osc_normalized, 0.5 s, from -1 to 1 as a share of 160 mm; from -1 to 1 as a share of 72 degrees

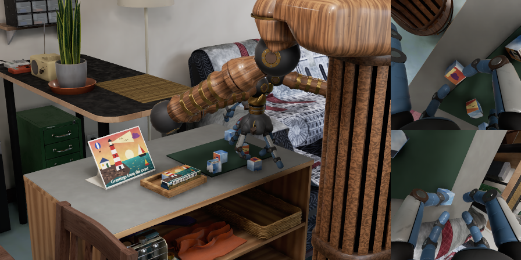R 778 -55 100, 53 36 -77, 85 -17 50, 50, tips 0 -35 179, 35 0 179, 0 35 179, -35 0 178. L 485 31 49, 0 0 -100, -11 99 0, 46, tips 0 33 163, 144 0 160, 0 -33 163, -146 0 157. Base. Camera -1192 1175 857, 84 -44 -33, -47 -88 0

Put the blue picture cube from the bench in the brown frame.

[-0.025, 0.010, 0.006, 0.012, 0.007, -0.025, 0.49, 0.000, 0.000, 0.000, 0.000, 0.000, 0.000, 0.000, 0.000, 0.000, 0.000, 0.000, 0.000, -0.001, 0.003, -0.070, 0.000, 0.000, 0.000, 0.80, 0.000, -0.046, 0.001, -0.008, 0.000, 0.008, 0.000, 0.055, 0.001, 0.000, 0.000, 0.000, 0.000, 0.000, 0.000]
